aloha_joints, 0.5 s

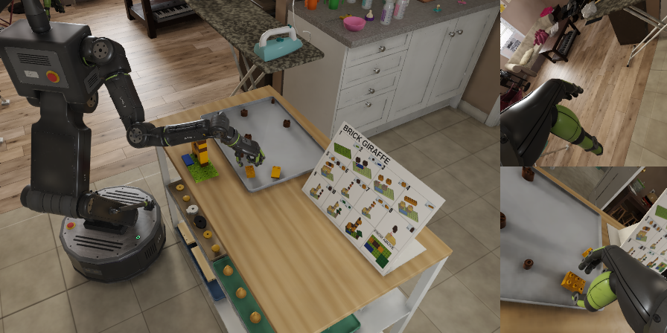R joints -38 27 96 80 46 -72 -16, -67 -755 58, -1 0 -100, 37 -93 -1, 43, tips 15 18 124, 24 76 125, 6 76 125, -10 40 66, -21 39 60. L joints 74 59 -42 122 69 -102 50, 443 258 336, 0 0 -100, -100 0 0, 96, tips 15 12 123, 21 -106 124, 4 -106 125, -13 -107 122, -28 -104 102. Torso joints 442. Base. Camera -1135 -978 1070, 71 14 -69, 20 -98 0
[1.296, 1.023, -0.734, 2.131, 1.201, -1.788, 0.876, 1.00, 0.015, 0.012, 0.123, 0.021, -0.106, 0.124, 0.004, -0.106, 0.125, -0.013, -0.107, 0.122, -0.028, -0.104, 0.102, -0.663, 0.464, 1.681, 1.398, 0.808, -1.249, -0.286, 0.45, 0.015, 0.018, 0.124, 0.024, 0.076, 0.125, 0.006, 0.076, 0.125, -0.010, 0.040, 0.066, -0.021, 0.039, 0.060, 0.442, 0.000, 0.000, 0.000]

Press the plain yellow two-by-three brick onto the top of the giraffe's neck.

[1.296, 1.023, -0.734, 2.131, 1.201, -1.788, 0.875, 1.00, 0.015, 0.012, 0.123, 0.021, -0.106, 0.124, 0.004, -0.106, 0.125, -0.013, -0.107, 0.122, -0.028, -0.104, 0.102, -0.630, 0.457, 1.645, 1.348, 0.793, -1.188, -0.312, 0.43, 0.015, 0.021, 0.124, 0.024, 0.073, 0.125, 0.006, 0.074, 0.125, -0.010, 0.040, 0.066, -0.021, 0.039, 0.059, 0.442, 0.000, 0.000, 0.000]
